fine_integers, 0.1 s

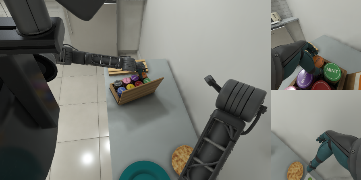R 630 -19 484, 5 9 -99, 97 25 7, 96, tips 15 -12 123, 21 106 124, 4 106 125, -13 107 122. L 498 533 94, 37 -11 -92, -30 -95 -1, 57, tips 16 -10 125, 25 -82 125, 7 -82 125, -10 -42 58. Base. Camera 254 -237 943, 16 60 -79, 98 -15 8
62997,-1891,48449,-19135,-24691,-1585,9600,1493,-1203,12307,2112,10564,12424,394,10632,12533,-1255,10667,12163,49756,53322,9398,29923,-4599,6085,5741,1585,-966,12452,2465,-8234,12538,651,-8179,12506,-984,-4184,5816,0,0,0

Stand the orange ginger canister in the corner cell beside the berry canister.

62994,-1877,48417,-19139,-24690,-1579,9600,1492,-1200,12307,2112,10562,12425,393,10631,12533,-1256,10666,12164,49420,53309,13198,30318,-3046,6160,5742,1484,-1046,12455,2369,-8305,12540,646,-8174,12512,-984,-3984,6416,-9,0,1
